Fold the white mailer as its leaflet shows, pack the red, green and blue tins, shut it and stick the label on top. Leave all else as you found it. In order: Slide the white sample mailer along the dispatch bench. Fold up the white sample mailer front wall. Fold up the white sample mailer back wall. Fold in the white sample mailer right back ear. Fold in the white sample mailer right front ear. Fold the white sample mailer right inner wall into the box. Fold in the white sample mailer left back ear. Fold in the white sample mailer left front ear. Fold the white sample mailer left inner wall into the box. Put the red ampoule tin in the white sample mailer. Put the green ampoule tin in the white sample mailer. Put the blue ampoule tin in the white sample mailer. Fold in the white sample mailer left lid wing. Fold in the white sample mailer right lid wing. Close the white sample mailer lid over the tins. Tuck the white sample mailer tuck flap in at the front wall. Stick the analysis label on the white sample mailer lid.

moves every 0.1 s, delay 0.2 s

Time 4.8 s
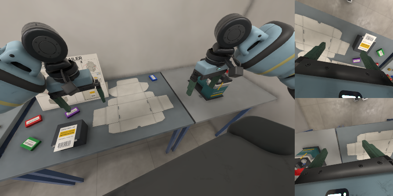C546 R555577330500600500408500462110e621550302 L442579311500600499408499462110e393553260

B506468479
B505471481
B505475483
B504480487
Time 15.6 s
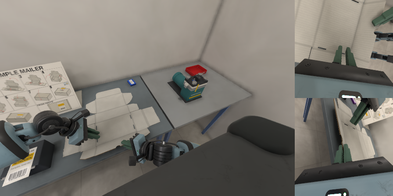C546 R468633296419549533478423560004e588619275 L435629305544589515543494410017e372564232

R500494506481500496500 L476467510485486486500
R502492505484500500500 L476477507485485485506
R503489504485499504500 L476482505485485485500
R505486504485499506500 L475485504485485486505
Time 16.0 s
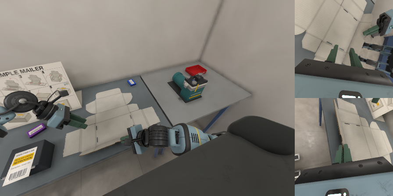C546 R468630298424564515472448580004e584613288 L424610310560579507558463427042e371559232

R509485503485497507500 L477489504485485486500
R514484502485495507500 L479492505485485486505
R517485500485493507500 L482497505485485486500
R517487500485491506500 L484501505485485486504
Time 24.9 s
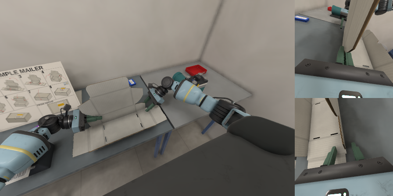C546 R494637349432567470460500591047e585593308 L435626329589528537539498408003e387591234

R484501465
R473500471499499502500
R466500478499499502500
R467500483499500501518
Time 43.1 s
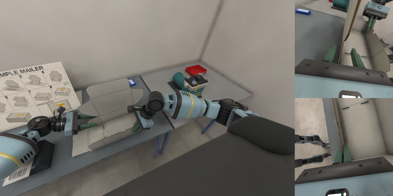C546 R481632311451584478460500592003e584590311 L426630323582544536540500408046e379585229

hold
L500500500500500501500
L500500500
hold
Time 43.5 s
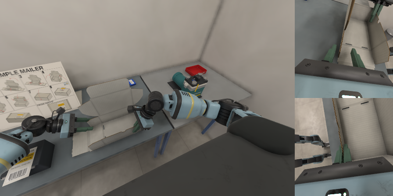C546 R481632311451584478460500592003e584590311 L422633320577554534540500408046e377583228

hold
hold
R500500499
hold
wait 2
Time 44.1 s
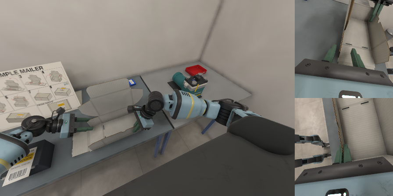C546 R481632311451584478460500592003e584590311 L422632320577554534540500408046e377583228

L505500488499500502500
L511501477498499504500
L519501474498499503500
L527500479499500502500
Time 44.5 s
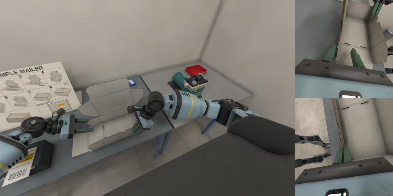C546 R481632311451584478460500592003e584590311 L424633317576556533540500409046e376582226

R499500500500501501500 L534500490
L537500501
L538500509
L533500510
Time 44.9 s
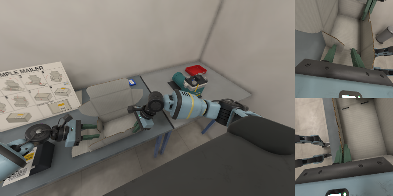C546 R480632311450584478460500592003e584590311 L438633311574559533541500409046e374581222

L504500498499500502500
L472500483498500504500
L456500475498500505500e482484473
L456500472498500505500e483482471
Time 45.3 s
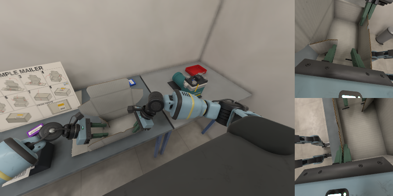C546 R480632311450584478460500592003e584590310 L440633310572561533541500409046e374581222

L462499468497500506500
L469498464496500507500
L489500462
L509500467
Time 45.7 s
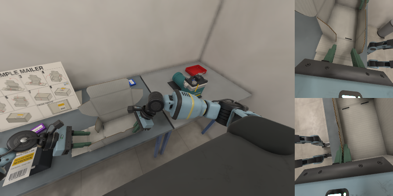C546 R480633311450584478460500592003e584590311 L424632296566569530541500409046e367573209

L525502487502500496500
L530501509504500491500
L518501526504501491500
L503500534503500494500
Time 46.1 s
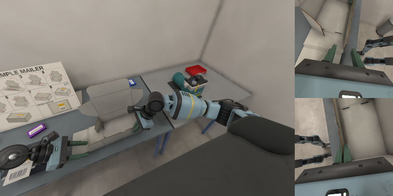C546 R480633311450584478460500592003e584590311 L432633290569565532541500409046e367574205

L499500538502500496500
L504500537
L516499533e511505532
L526499527e511503530
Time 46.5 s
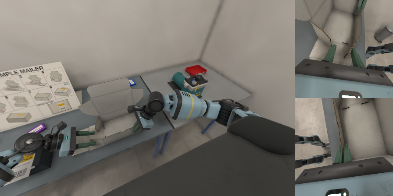C546 R481633311450584479461500592003e584590311 L433633305574559533540500409046e372580216

L534500521e512504526
R499501496 L535500516500499500519e512504523
L525501510e508502515
hold
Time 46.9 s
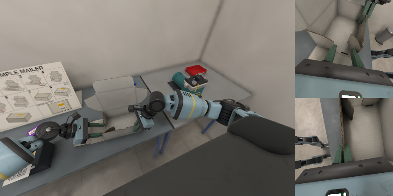C546 R481632312449584481463498593006e585590310 L446632314574559532540500408050e376581227

L497503502
L497501501500498500518
L500500500
hold
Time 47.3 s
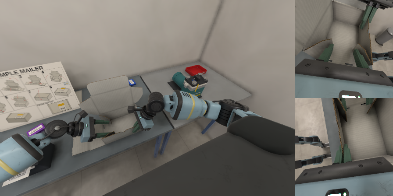C546 R480632311450584479461499592003e584590310 L448632315574559533541500409077e377582229

hold
L499500500500500500519
hold
hold
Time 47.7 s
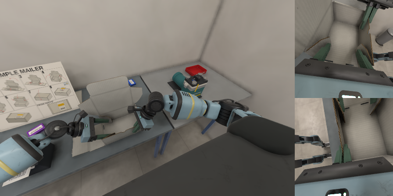C546 R480632311450584478460500592003e584590311 L448632315574559533541500409095e377582229

L501500499
hold
hold
hold
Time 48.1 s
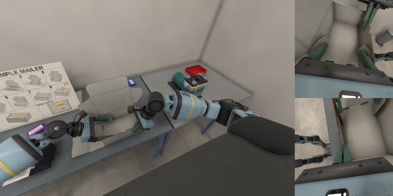C546 R480632310450584478459500591003e584590311 L448632315574559533541500409100e377582228

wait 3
L487499492500500501490
L473497484499500502490
L463495479498500504460
L462492479497500506460
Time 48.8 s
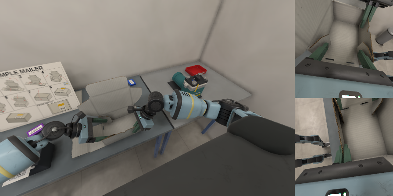C546 R480632311450584478460500591003e584590311 L443632312573560533541500409089e374580224

L459488480496500510460
L455486480494500513460
R501499500499500502500 L453487479493501514460
R502497501498500505500 L453491478493501514468
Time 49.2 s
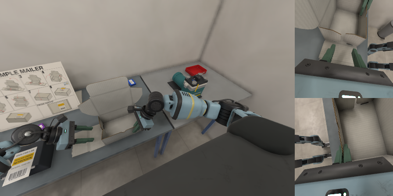C546 R480632311450584478460500592003e584590311 L425627303564571530542501409038e368571215

R503496501497500507500 L453495478493500515500e491478484
R503496501496500508500 L454501479493500515490e494483487
R502496501496500508500 L463513484494500513500e497492493
R502496501497500507500 L477524491496500510500
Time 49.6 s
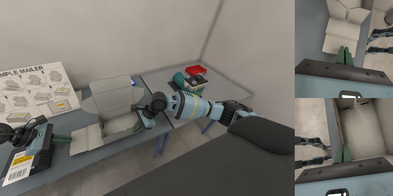C546 R481631311444579476460500592003e587591309 L407624294549584522541500409000e364564209

R501498501 L499524500499500501500
L519514509503500492500
L530505514506500487500
L532496515507500486500
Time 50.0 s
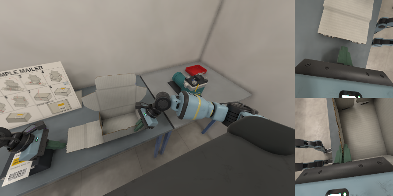C546 R482630311438574473460500592003e591591307 L403633292545587520541500409000e365565209

R499501499501500498500 L531482514505500489500
R496501498502500496500 L532470513503500493500
R494502498503500495500 L531466514501500498500
R495503498503500494500 L532469515499500503500e503487524
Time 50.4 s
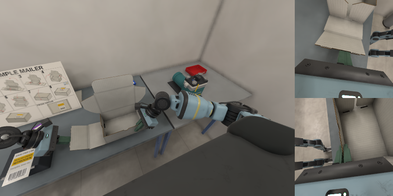C546 R483631311441577474460500592003e590591308 L414628298557578526541500409000e366568210

R495503498502500495500 L537475518498501506500
R498504499503500494500 L538481521497500507500
R499504500 L538490521496500509500
L536496522495500511500
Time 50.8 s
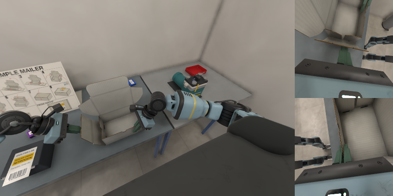C546 R481632311448582477460500592003e585591310 L430616306552582523541500409000e368563224

R500502500501500498500 L533504523494500512500
R500501500 L530511522494500514500
L525520519493500515500
L519527514492500515500
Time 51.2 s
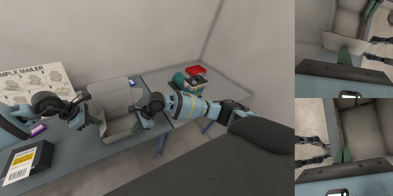C546 R481632311449584479461500592003e584591310 L444617315536592516541500409000e379560245

L512533506491500515500
L505535497490500514500e529503525
L499532487489500512500
L496526479490501509500
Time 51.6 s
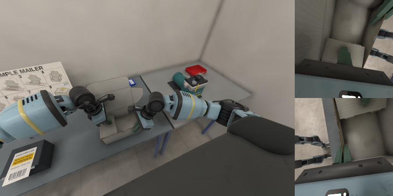C546 R480633311450584479461500592003e584591310 L450630318515599503541496409000e393561259

L493520475491501506500
L490513475492500504500
L487507476493500503500
L484504477494501502500
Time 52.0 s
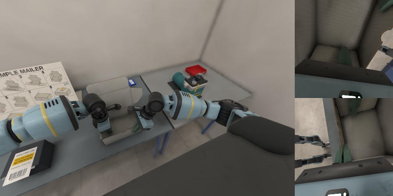C546 R480633310450584478459500591003e584591310 L448638309506599489541488409000e395563260

L482505479492501501500
L485508483489500500500
L492510490485500497500
L498510496484500495500
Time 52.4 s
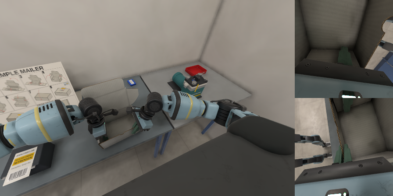C546 R479633310450584477458500591004e583591311 L444640301506598479540478411000e392564257

L499509498488500496500
L498510498
hold
hold
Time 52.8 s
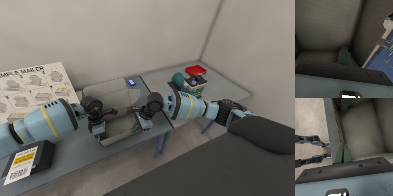C545 R479633311450584478459499591003e583591311 L444640301508595469539468414000e395566260

L502504501497500497500
R503500503499502499512 L506498504501500498500
R503500503 L510491507504499498500
R501499501500501500522 L511483508505499499500
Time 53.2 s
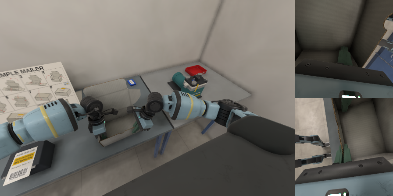C546 R480633310450584478459500591008e583591311 L445639302507596472539472413000e395565259

R500499500 L507465505504500499500
R500496500 L501450500501500499500
R500478500e501489507 L487447494
R503458501e503481511 L475456487500498499530e475473482
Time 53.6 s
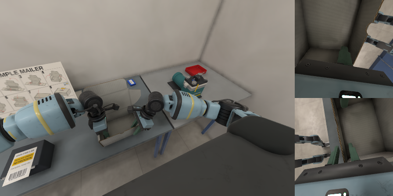C546 R480633311450584478460500592030e584591311 L448629304508597478540477411000e394561260

R516455507e513478509 L466471483505487499500
R531464515500500499504e525478502 L462484481510475498540
R543479523500500498500e534479496 L454492483512469498533
R548490529501499498507 L445493489513468499536
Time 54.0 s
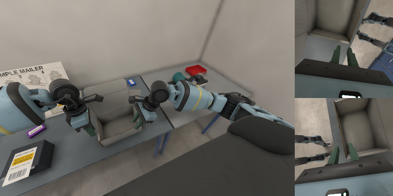C546 R488615314451584479460500592030e590581313 L434612297513598487556482419036e378550245

R552497532501499497500 L436496493512470501500
R552498533501499496510 L430496497512472502519
R552499533501500496500 L427498499512474502500
R548499530501500497500 L427500501511475503509
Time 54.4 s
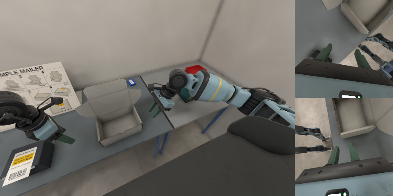C546 R509612327454587480459500591040e605574309 L408609294512598512586496450084e365549219

R530499518501499498500 L428501502511477503500e494499464
R511500507 L426502504510478503505e496498470
L426504504510478503500
L426505504510479504504
